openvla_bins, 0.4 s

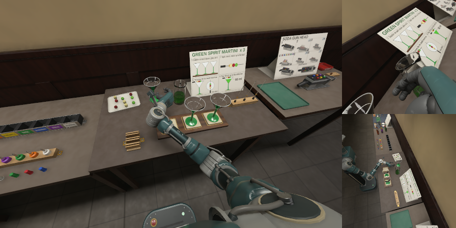R -54 -127 705, -39 -47 80, 90 -38 21, 33, tips 15 23 125, 24 71 126, 7 70 126, -10 41 67, -21 39 60. Base. Head -13 49. Camera 1414, 0 -65 -76

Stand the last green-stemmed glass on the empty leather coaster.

110 139 178 123 107 123 87 128 128 128 128 128 128 128 128 128 128 128 128 128 128 128 128 128 128 128 128
